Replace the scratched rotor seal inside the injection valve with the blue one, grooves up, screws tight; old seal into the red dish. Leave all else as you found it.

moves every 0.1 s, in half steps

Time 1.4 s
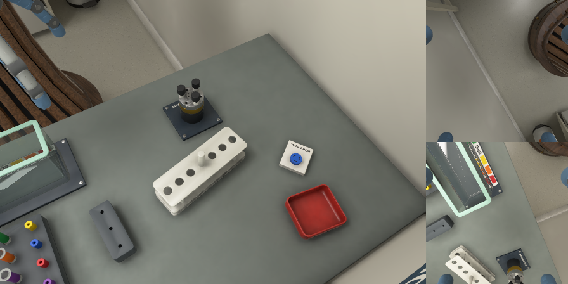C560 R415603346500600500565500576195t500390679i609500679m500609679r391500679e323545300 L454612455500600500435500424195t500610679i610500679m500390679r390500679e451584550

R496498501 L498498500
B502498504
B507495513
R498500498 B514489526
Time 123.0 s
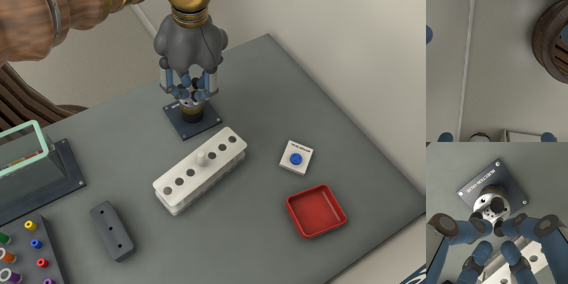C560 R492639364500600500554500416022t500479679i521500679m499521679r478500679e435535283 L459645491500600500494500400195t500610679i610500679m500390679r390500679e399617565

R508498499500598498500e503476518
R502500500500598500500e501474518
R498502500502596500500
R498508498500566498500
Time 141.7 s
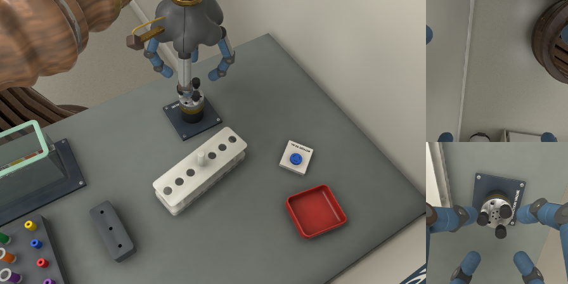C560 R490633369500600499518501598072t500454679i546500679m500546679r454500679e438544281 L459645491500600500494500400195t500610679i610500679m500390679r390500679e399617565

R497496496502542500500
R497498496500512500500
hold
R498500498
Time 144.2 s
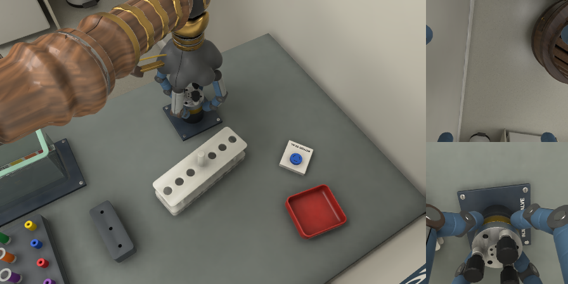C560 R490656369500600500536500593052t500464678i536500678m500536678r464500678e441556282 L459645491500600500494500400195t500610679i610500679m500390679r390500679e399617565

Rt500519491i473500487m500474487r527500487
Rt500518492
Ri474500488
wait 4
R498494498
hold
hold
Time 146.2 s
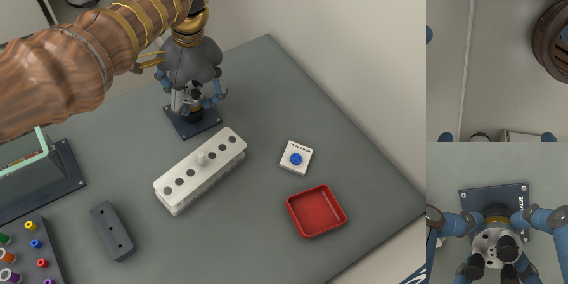C560 R490654369500600500536500593051t500465678i536500678m500536678r464500678e441555282 L459645491500600500494500400195t500610679i610500679m500390679r390500679e399617565

R498492498
hold
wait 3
R498498498
hold
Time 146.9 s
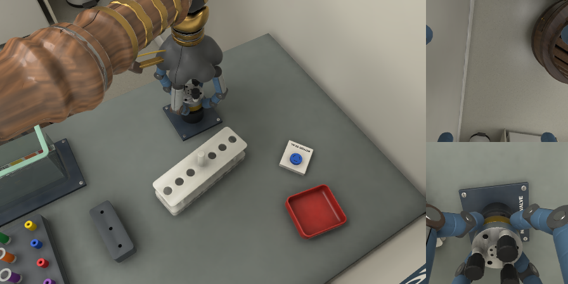C560 R490653369500600500536500593051t500465678i536500678m500536678r464500678e441555281 L459645491500600500494500400195t500610679i610500679m500390679r390500679e399617565

R498498498
hold
hold
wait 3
R498490498
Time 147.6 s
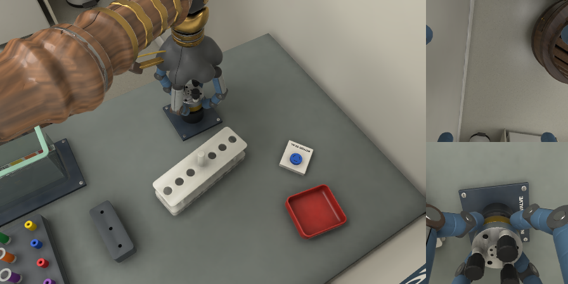C560 R490653369500600500536500593051t500465678i536500678m500536678r464500678e441555281 L459645491500600500494500400195t500610679i610500679m500390679r390500679e399617565

R498482498
R498474498e498486502
R498470498e499482504
R498464498e499484504
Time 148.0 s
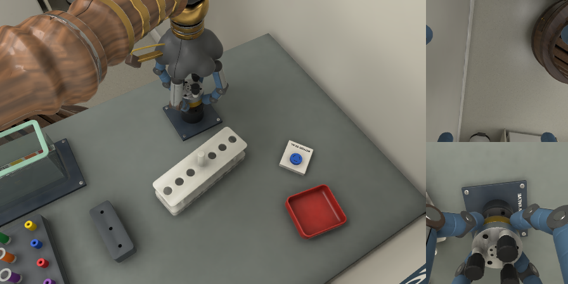C560 R490648369500600500536500593051t500465678i536500678m500536678r464500678e440552281 L459645491500600500494500400195t500610679i610500679m500390679r390500679e399617565

R498464498i475498488e499486504
R498476498e498492500
R498490498e503500504
Re502502502
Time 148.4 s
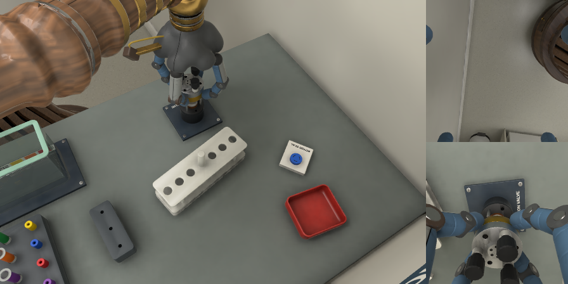C560 R490645369500600500536501593051t500465678i536500678m500536678r464500678e439549281 L459645491500600500494500400195t500610679i610500679m500390679r390500679e399617565

hold
hold
R484488493
R467482486
R443484478e473486472
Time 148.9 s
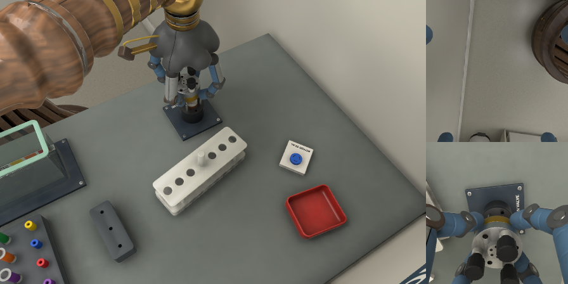C560 R487643368500600500536500593051t500465678i536500678m500536678r464500678e437548279 L459645491500600499494499400195t500610679i610500679m500390679r390500679e399617565

R426490471e463484464
R412494463e453484456
R403500460e449488452
R404520462e454500458
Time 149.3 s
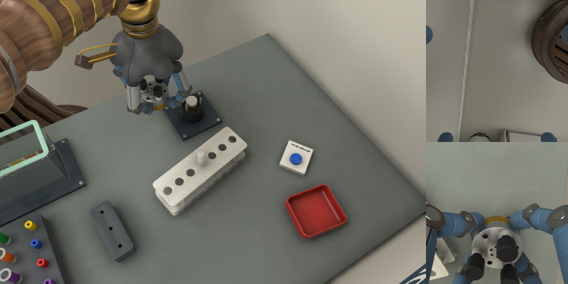C560 R469643361500600500536500593051t500465678i536500678m500536678r464500678e427544269 L459645491500600499494499400195t500610679i610500679m500390679r390500679e399617565

R415540467e463516462
R439562474e483534475
R463574484e502544487
R482568493e511544496
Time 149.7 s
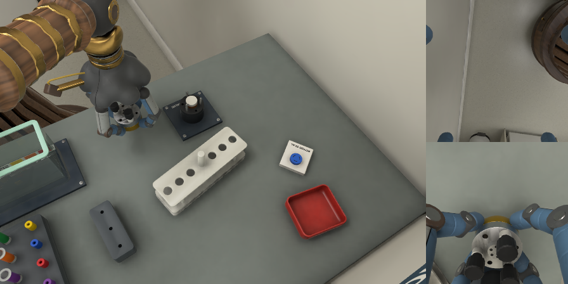C560 R455656355500600500536500593051t500464678i536499678m500536677r464500678e422550263 L459644491500600500494500400195t500610679i610500679m500390679r390500679e399617565

R494552499e515536503
R498534500e513524506
R496522499e506518501
R498514498e504512499
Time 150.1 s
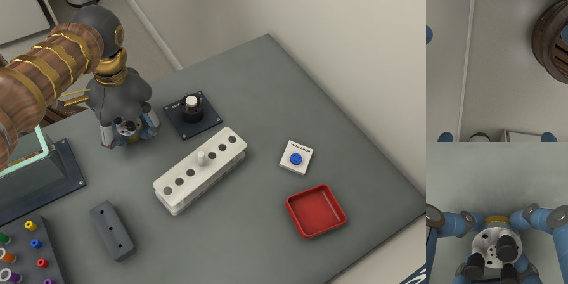C560 R454665355500600500536500593051t500464678i536499678m500536677r464500678e424556263 L459645491500600500494500400195t500610679i610500679m500390679r390500679e399617565

R498508498e505508503
R498504500e505506503
R498504500e505506503
Rr525498488
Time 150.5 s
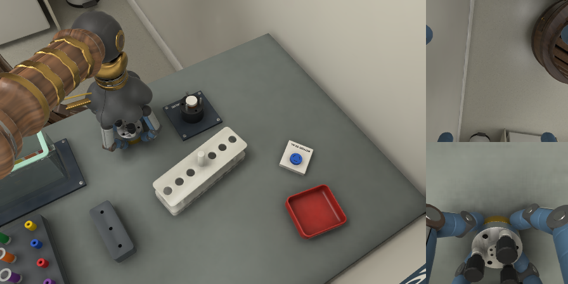C560 R454668355500600500536500593051t500464678i536499678m500536677r464500678e425558264 L459645491500600500494500400195t500610679i610500679m500390679r390500679e399617565

R498500498
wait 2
R498502498t500509496i487499495m500487495r513499495
Rt500501500i499500500m500499500r501500500
Rt500499500i501500500m500501500r499500500
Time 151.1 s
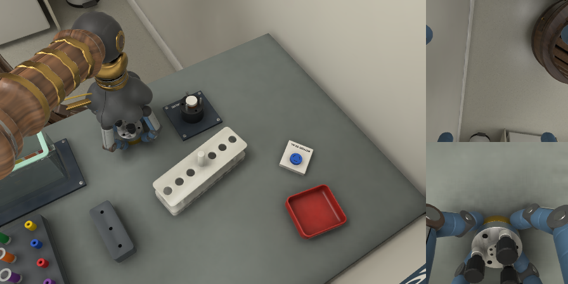C560 R454668355500600500536501593053t500463678i537500678m500537678r463500678e425558264 L459645491500600500494500400195t500610679i610500679m500390679r390500679e399617565

Rt500499500i502500500m500502500r499500500
Rt500498500i502500500m500502500r498500500
Rt500497500i503500500m500503500r497500500
Rt500489500i510500500m500510500r490500500
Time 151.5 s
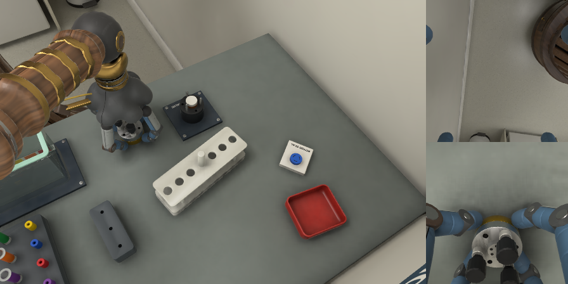C560 R454668355500600500536500593057t500461678i539500678m500539677r461500678e425558264 L459645491500600500494500400195t500610679i610500679m500390679r390500679e399617565

Rt500484501i516500501m500516501r484500501
Rt500484501i517500501m500517501r483500501
Rt500488500i514500501m500514501r486500501
Rt500493500i509500501m501510501r490500501
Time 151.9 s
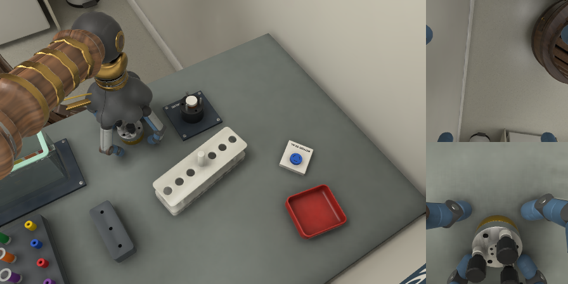C560 R454668355500600500536500593091t500443678i555500678m500555678r446500678e424558263 L459645491500600500494500400195t500610679i610500679m500390679r390500679e399617565

Rt500501500i499500500m500499500r501500500
Rt500517497i479500495m500479495r521500495
Rt500530491i461500486m500460486r540500486
Rt500535485i452500477m500453477r548500477
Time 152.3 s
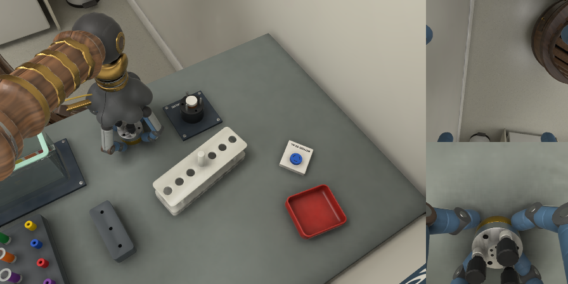C560 R454668355500600500536500593052t500463674i536499673m500535673r464499673e425558263 L459645491500600500494500400195t500610679i610500679m500390679r390500679e399617565

R498498500t500490503i514500505m500514505r486500505
Rt500483506i519502506m500521507r480502506
Rt500481507i522502507m500524508r477502507
Rt500492503i512501503m500512503r488501503
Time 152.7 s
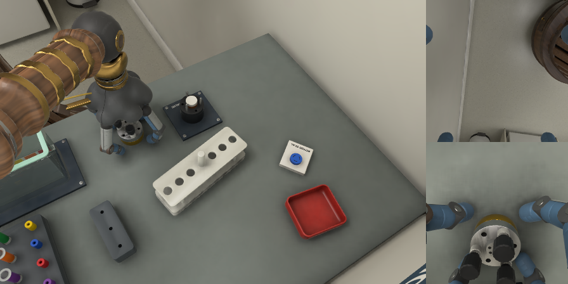C560 R454667355500600500536500593085t500446680i552500679m500551679r447500679e425558264 L459644491500600500494500400195t500610679i610500679m500390679r390500679e399617565

Ri506500501m500507501r494500501
R498502498
R498494498t500501499i502500500r498500500
R498482498t500502499m500501500r500500501
R498472498t500502499i497500500m500497500r503500500
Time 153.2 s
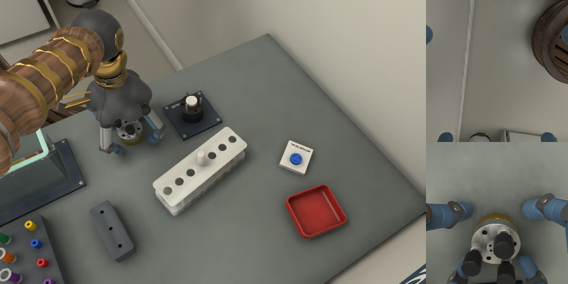C560 R454666355500600500536500593089t500447679i555500679m500556679r444500680e424556263 L459645491500600500494500400195t500610679i610500679m500390679r390500679e399617565

R498462500t500502499i496500499m500496499r504500499
R498452498e490468500
R500442498t500501500e488460502
R498432500m500499500e484456499
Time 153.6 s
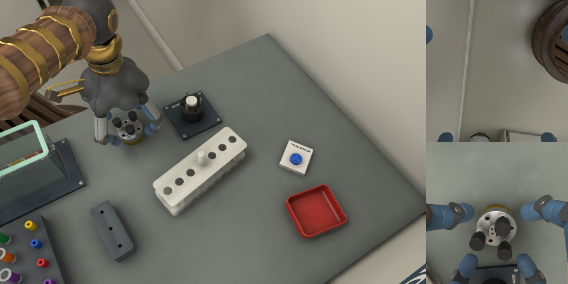C560 R454655355500600500536500593084t500449679i552500679m500552679r448500679e421549263 L459645491500600500494500400195t500610679i610500679m500390679r390500679e399617565

R498434500e484462499
R498446498e486470499
R498464498
hold
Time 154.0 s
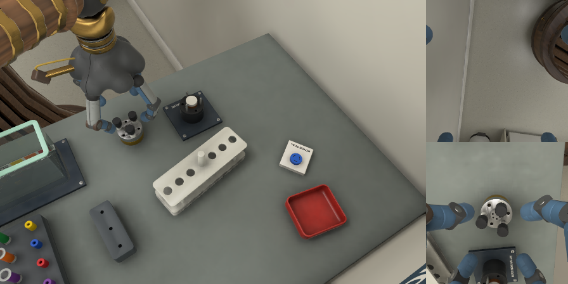C560 R454644355500600500536500593083t500449679i552500679m500552679r448500679e418542263 L459644491500600500494500400195t500610679i610500679m500390679r390500679e399617565

hold
hold
hold
Rt500497501i504500502m500503501r496500502
Rt500483504i523500504m500516504r477500504
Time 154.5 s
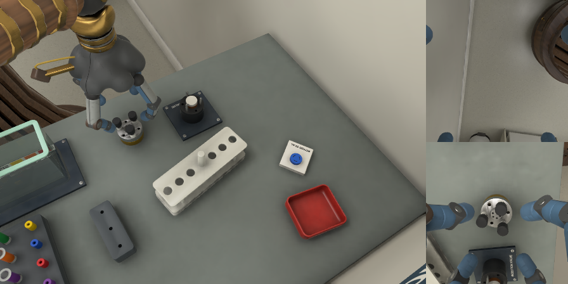C560 R454644355500600500536500593084t500448679i553500679m500552679r447500679e418542263 L459645491500600500494500400195t500610679i610500679m500390679r390500679e399617565

Rt500464504i557500500m500537504r443500500
Rt500454501i572500489m500549500r428500488
Rt500459496i564500480m500542496r436500480
Ri541500478m500525495r458500478
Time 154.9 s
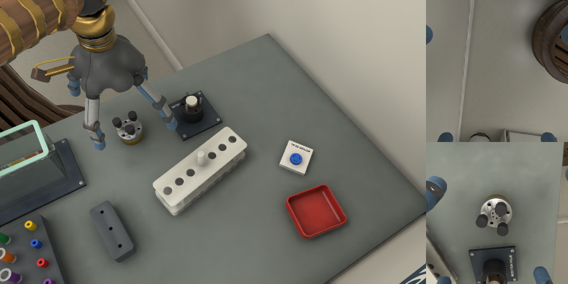C560 R454644355500600500536500593178t500401682i623500674m500599682r376500673e418542263 L459645491500600500494500400195t500610679i610500679m500390679r390500679e399617565

Rt500489497i521500485
Ri511500491
Rr495500496
hold
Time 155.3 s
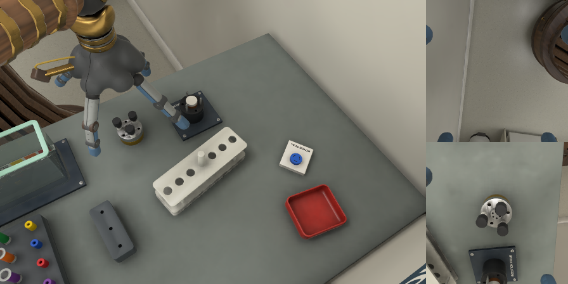C560 R454644355500600500536500593195t500390679i645500658m500609679r358500661e418542263 L459645491500600500494500400195t500610679i610500679m500390679r390500679e399617565

Rt500507501m500491502
Rt500532509m500479506
Rt500533508m500479505
Rt500533506m500479504
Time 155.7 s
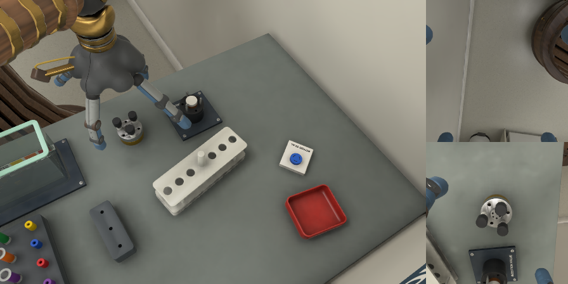C560 R454644355500600500536500593158t500415686i645500658m500593683r355500658e418542263 L459645491500600500494500400195t500610679i610500679m500390679r390500679e399617565

Rt500518501m500479502
Rt500512499m500479501
Rt500509498m500479500
Rt500510497m500479499
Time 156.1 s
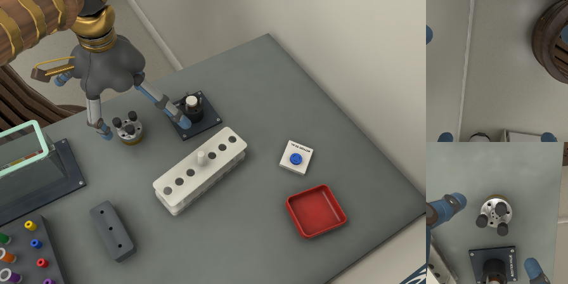C560 R454644355500600500536500593112t500436687i645500658m500568685r354500658e418542263 L459645491500600500494500400195t500610679i610500679m500390679r390500679e399617565

Rt500513496m500479498
Rt500513495m500480497
Rt500512494m500481496
Rt500507496m500483496
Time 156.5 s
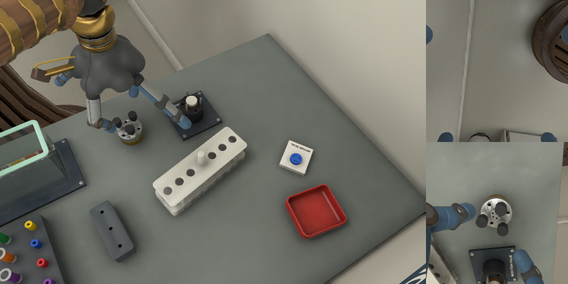C560 R454644355500600500536500593072t500452681i645500658m500544682r354500658e418542263 L459645491500600500494500400195t500610679i610500679m500390679r390500679e399617565

Rm500486497
R507498503500490500500t500505492m500501490
R522500508500474500500t500509488m500500484
R535502514500458500500t500511486m500501485
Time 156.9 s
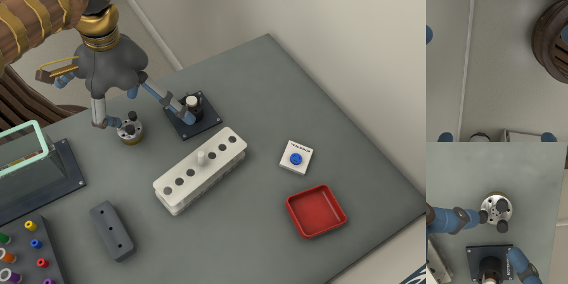C560 R457644356500600500527500596054t500460672i646500658m500534671r354500658e420543264 L459644491500600500494500400195t500610679i610500679m500390679r390500679e399617565

R548502518500444500500t500511491m500496492e534518522
R553502521500438500500t500507498m500500501e537518524
R555502521500436500500t500507497i495500504m500488494r503500503e540522529
R555502521500434498500t500495502i501500500m500496499r500500499e538524528
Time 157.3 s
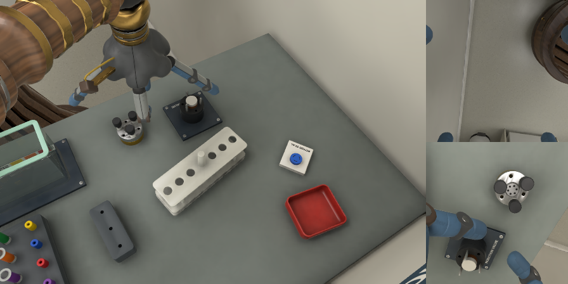C560 R468644360499600500482500598039t500471664i645500658m500531664r355500658e427547269 L459645491500600500494500400195t500610679i610500679m500390679r390500679e399617565

R555502523500434498500t500496499e538526528
R555502523502434498500t500497500e536522532
R556502520502434498500t500502499e534520532
R550502519500440498500t500503499m500501500e532522529
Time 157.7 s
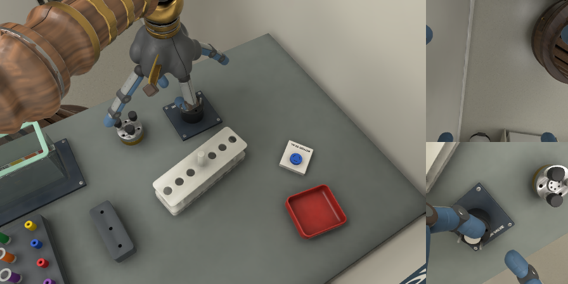C560 R481645365499600500436500577039t500468663i646500658m500528663r355500657e435552275 L459645491500600500494500400195t500610679i610500679m500390679r390500679e399617565

R542500517500450498500t500503500e527518526
R533500512500460498500r500500501e520514519
R524500508502470498500t500502500e512512512
R513500504502482498500r500500501
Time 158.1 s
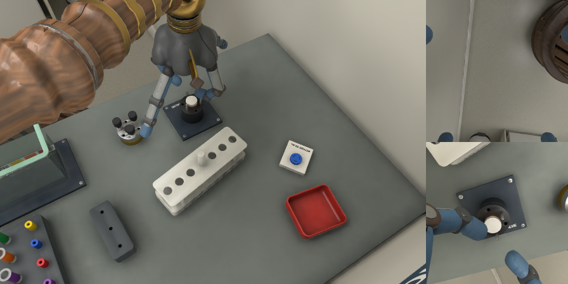C560 R489646369499600500415500552037t500471663i646500658m500528663r354500657e439555279 L459645491500600500494500400195t500610679i610500679m500390679r390500679e399617565

R504498501500492498500
hold
R498500498
hold
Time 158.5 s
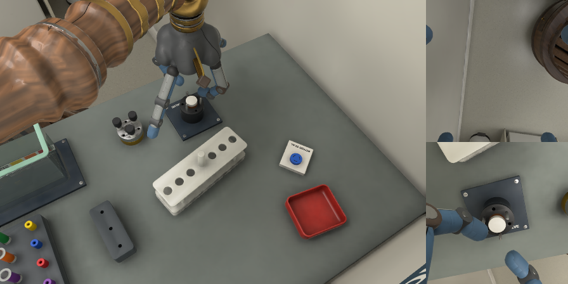C560 R490646369500600499413500549036t500472663i646500658m500528663r355500658e440555280 L459645491500600500494500400195t500610679i610500679m500390679r390500679e399617565

R498508498
R498522498
R498534498
R497538496
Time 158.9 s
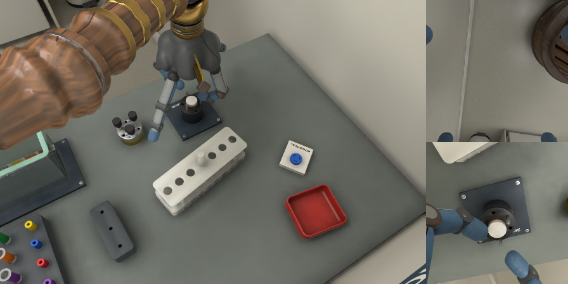C560 R490650369500600499413500549036t500472663i646500658m500528663r355500659e440558280 L459645491500600500494500400195t500610679i610500679m500390679r390500679e399617565

R497534496e504518501
R498526498e505512503
R496516499
R498512498
